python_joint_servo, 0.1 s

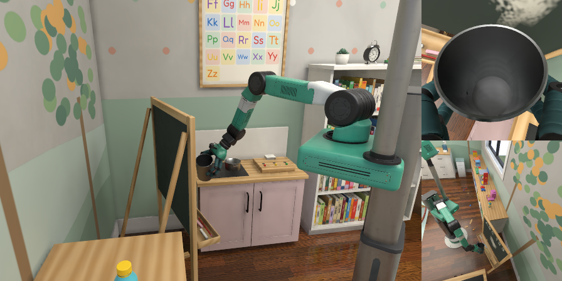R joints 19 78 76 -97 -35 98, 703 -67 754, 46 44 -77, 88 -29 37, 77, tips 18 -47 146, 18 46 147, -18 47 147, -18 -47 147. Torso joints 866. Camera -89 984 1321, 56 -77 -30, -81 -58 0
arm.servo_j([0.326, 1.361, 1.321, -1.700, -0.608, 1.713])
arm.gripper.move(0.077)
arm.move_thumb(0.018, -0.047, 0.146)
arm.move_index(0.018, 0.046, 0.147)
arm.move_middle(-0.018, 0.047, 0.147)
arm.move_ring(-0.018, -0.047, 0.147)
torso.move(0.866)

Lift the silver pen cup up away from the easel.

arm.servo_j([0.385, 1.421, 1.189, -1.859, -0.803, 2.063])
arm.gripper.move(0.062)
arm.move_thumb(0.018, -0.029, 0.145)
arm.move_index(0.018, 0.017, 0.143)
arm.move_middle(-0.018, 0.017, 0.143)
arm.move_ring(-0.018, -0.017, 0.143)
